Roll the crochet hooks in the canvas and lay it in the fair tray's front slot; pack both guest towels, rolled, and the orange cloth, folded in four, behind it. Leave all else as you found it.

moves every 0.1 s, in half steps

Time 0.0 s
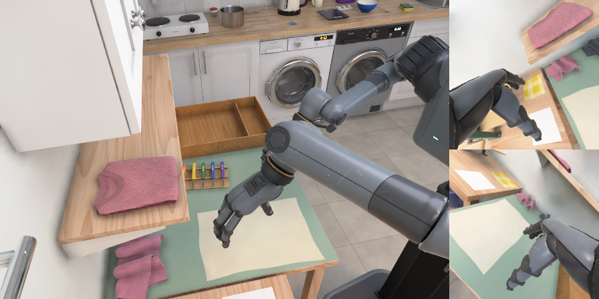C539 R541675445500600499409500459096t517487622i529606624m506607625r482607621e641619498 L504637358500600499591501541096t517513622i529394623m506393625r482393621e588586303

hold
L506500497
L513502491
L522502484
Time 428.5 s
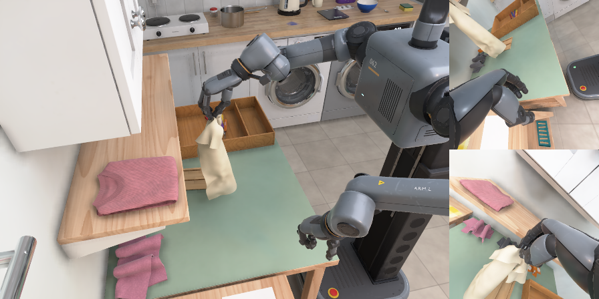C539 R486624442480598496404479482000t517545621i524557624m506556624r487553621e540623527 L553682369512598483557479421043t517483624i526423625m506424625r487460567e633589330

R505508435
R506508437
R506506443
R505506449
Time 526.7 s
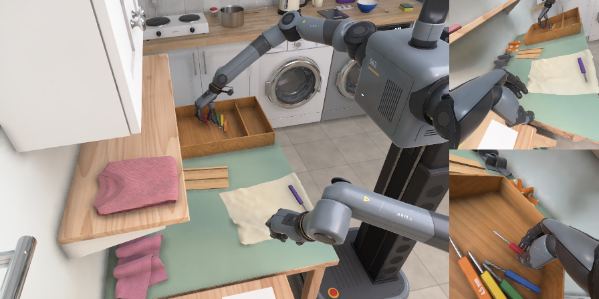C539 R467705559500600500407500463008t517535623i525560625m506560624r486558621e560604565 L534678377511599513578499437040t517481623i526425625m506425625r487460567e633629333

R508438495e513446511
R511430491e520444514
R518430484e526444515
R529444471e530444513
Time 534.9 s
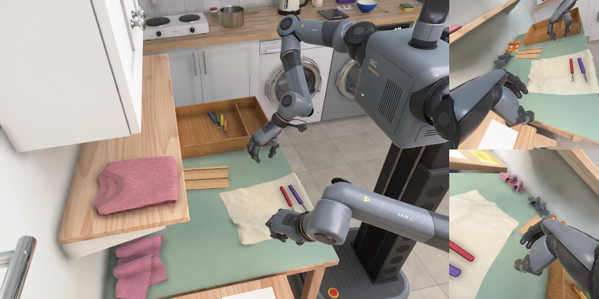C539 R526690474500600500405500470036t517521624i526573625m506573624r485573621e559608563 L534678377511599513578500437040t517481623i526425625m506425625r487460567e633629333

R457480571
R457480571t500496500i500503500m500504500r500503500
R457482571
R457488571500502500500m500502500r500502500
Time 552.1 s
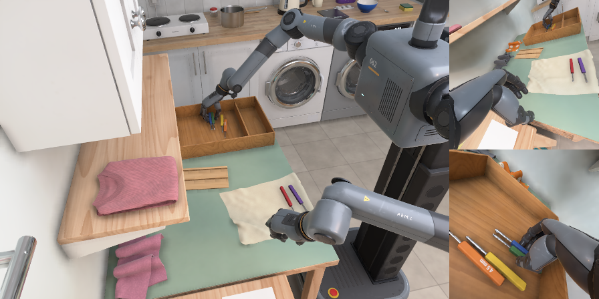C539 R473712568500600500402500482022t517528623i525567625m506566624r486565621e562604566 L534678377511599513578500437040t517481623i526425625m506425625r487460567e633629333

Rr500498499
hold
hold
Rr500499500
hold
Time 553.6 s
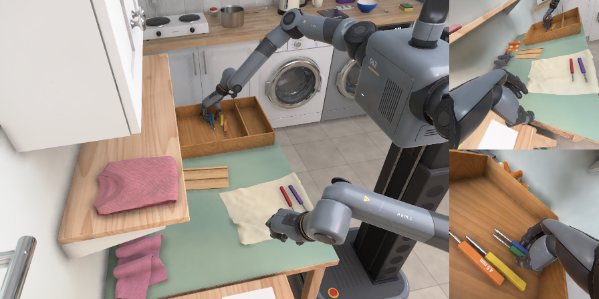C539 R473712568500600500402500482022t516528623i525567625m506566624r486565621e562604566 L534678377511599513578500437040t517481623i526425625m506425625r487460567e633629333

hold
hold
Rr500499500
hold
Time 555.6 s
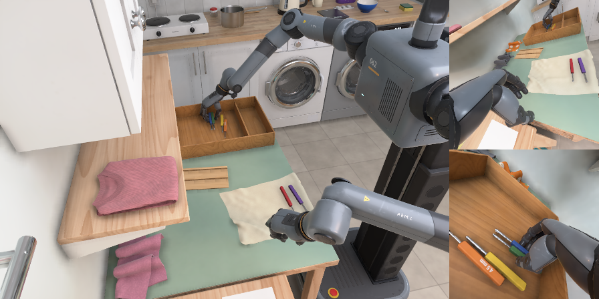C539 R473712568500600500402500482022t517528623i525567625m506566624r486565621e562604566 L534678377511599513578500437040t517481623i526425625m506425625r487460567e633629333

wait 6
Rm500498499
Rr500498499
hold
hold
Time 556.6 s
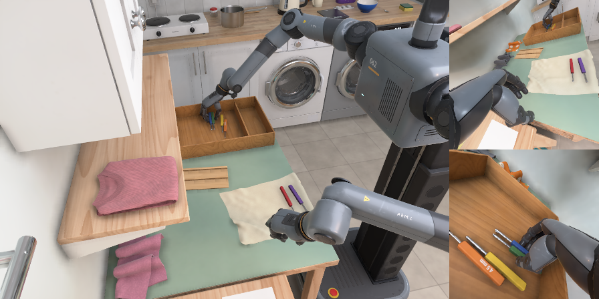C539 R473712568500600500402500482022t517528623i525567625m506566624r486565620e562604566 L534678377511599513578500437040t517481623i526425625m506425625r487460567e633629333

Rr500499500
Rt500509498
hold
hold
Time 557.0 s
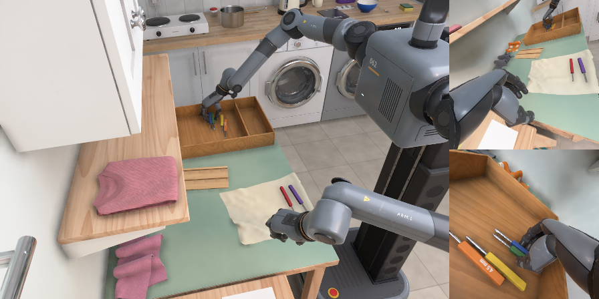C539 R473712568500600500402500482022t517528623i525567625m506566624r486565621e562604566 L534678377511599513578500437040t517481623i526425625m506425625r487460567e633629333

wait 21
Rt501508498
hold
hold
hold
hold
hold
hold
hold
hold
hold
hold
hold
Rt500506499i500497499m500499500
Rt501508498i500496499m500498500
Ri500495499
Rt501509498
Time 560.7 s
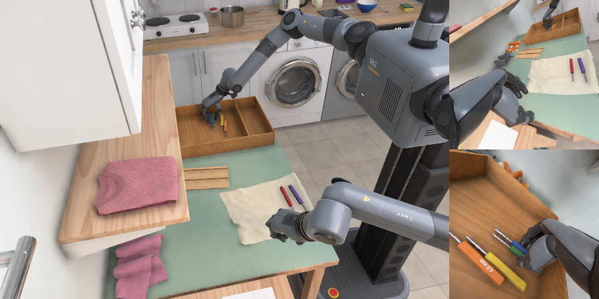C539 R473712568500600500402500482022t517528623i525567625m506566625r486565621e562604566 L534678377511599513578500437040t517481623i526425625m506425625r487460567e633629333

hold
hold
hold
hold
hold
Rt500508498
hold
hold
Rm500497499
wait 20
Rt501508498
hold
hold
hold
hold
hold
hold
hold
hold
hold
hold
Rt500508498
hold
hold
hold
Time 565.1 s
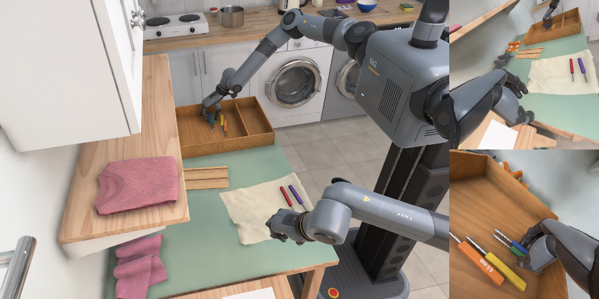C539 R473712568500600500402500482022t517528623i525567625m506566625r486565621e562604566 L534678377511599513578500437040t517481623i526425625m506425625r487460567e633629333

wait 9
R500494500
R502490498
R501484494t501508498
R501478492e491470493 Le498500500
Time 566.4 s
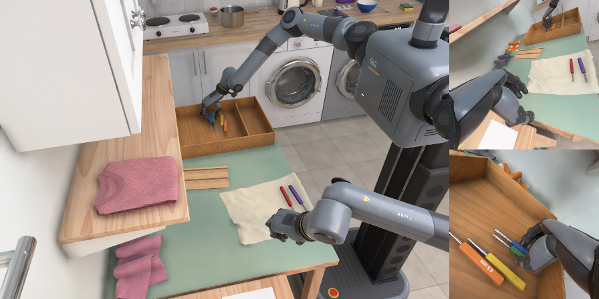C539 R473711567500600500402500482022t517528623i525567625m506566625r486565621e562601566 L534678377511599513578499437040t517481623i526425625m506425625r487460567e633629333

R501480494e493474493
R500486496e496482496 Le500500500
R502494498
hold
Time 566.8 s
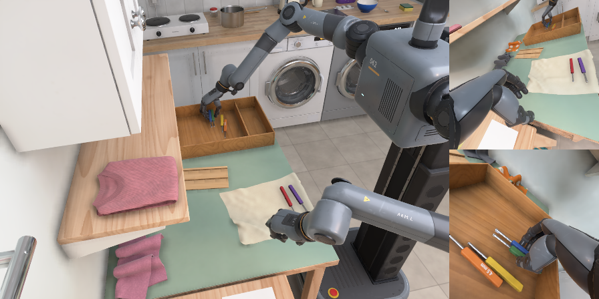C539 R474707566500600500402500482022t517528623i525567625m506566625r486565621e561597565 L534678377511599513578500437040t517481623i526425625m506425625r487460567e633629333

hold
hold
hold
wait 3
R500490500
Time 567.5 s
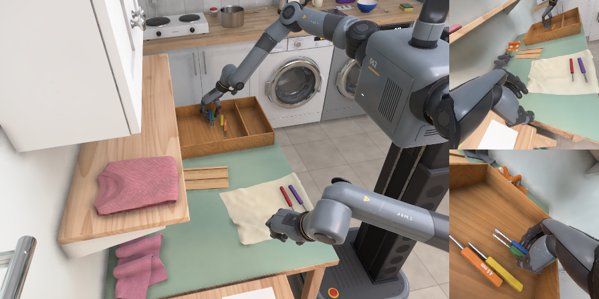C539 R474707566500600500402500482022t517528623i525567625m506566625r486565621e561597565 L534678377511599513578499437040t517481623i526425625m506425625r487460567e633629333

R500480500
R502470500
R502460498r500498499e520480516
R504450496e530478521
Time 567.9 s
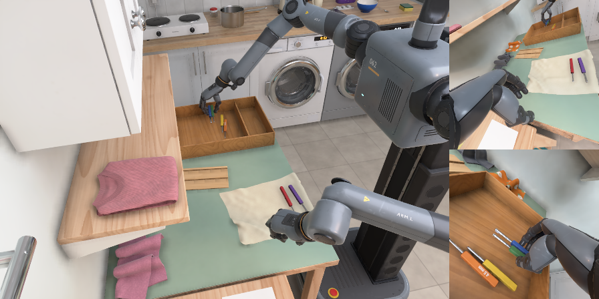C539 R474699566500600500402500482022t517528623i525567625m506566624r486565621e563593567 L534678377511599513578499437040t517481623i526425625m506425625r487460567e633629333

R509442493e539476524
R518440484m500497499r500499500e549474527
R525444473e549478525
R531464455500496500500
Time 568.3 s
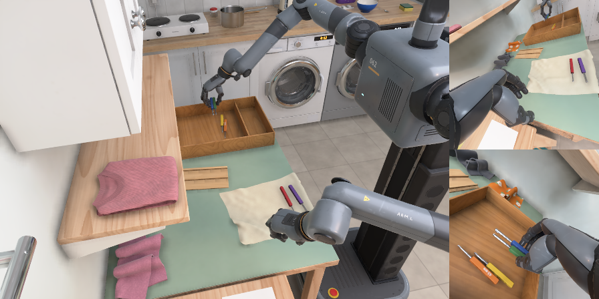C539 R478687562500600500402500482022t517528623i525567625m506566624r486565621e573588572 L534678377511599513578499437040t517481623i526425625m506425625r487460567e633629333

R536484436500494500500t500508498
R539496428498492500500
R541500425498492500500i500496499
R541502425500492500500
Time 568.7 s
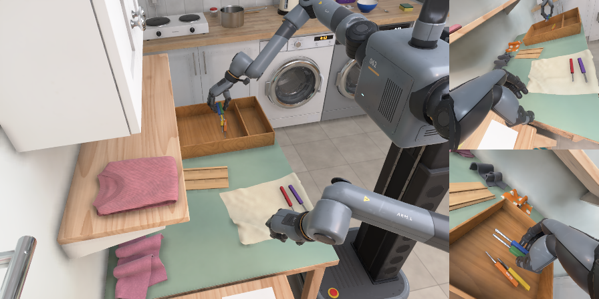C539 R485686548500600500403500477022t517528623i525567625m506566624r486565621e580587575 L534678377511599513578499437040t517481623i526425625m506425625r487460567e633629333

R541502427500492500500
R541500425498492498500
R539500426498492498500
R539502428500494500500
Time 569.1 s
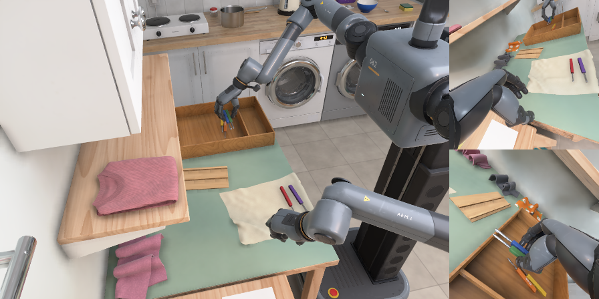C539 R495686530500600500404500471022t517528623i525567625m506566624r486565621e582588576 L534678377511599513578499437040t517481623i526425625m506425625r487460567e633629333

R541502427500494500500
R541500427500492500500
R541500427500492500500
R539500426500492500500
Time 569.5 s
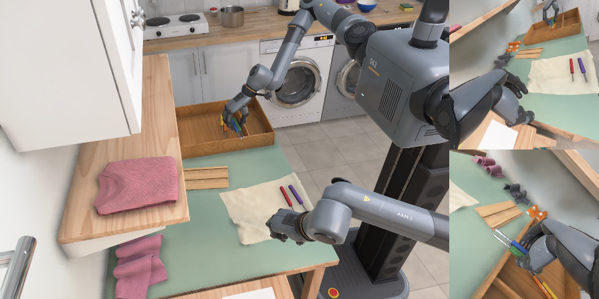C539 R504686514500600500406500466022t517528623i525567625m506566624r486565621e581590576 L534678377511599513578499437040t517481623i526425625m506425625r487460567e633629333

R539502426500492498500e479506494
R539500428498494498500
R539500426498494500500
R539506428500494500500
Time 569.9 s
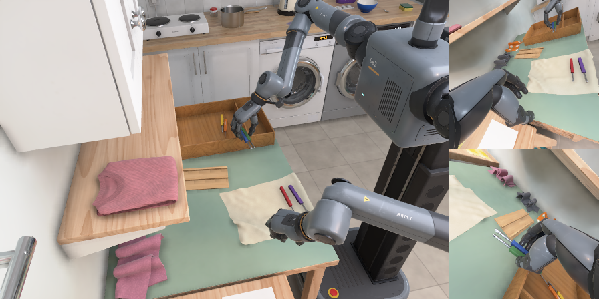C539 R512686497500600500408500462022t517528623i525567625m506566624r486565621e576593575 L534678377511599513578499437040t517481623i526425625m506425625r487460567e633629333

R537510428
R535518428
R533524426e449540473
R531526426
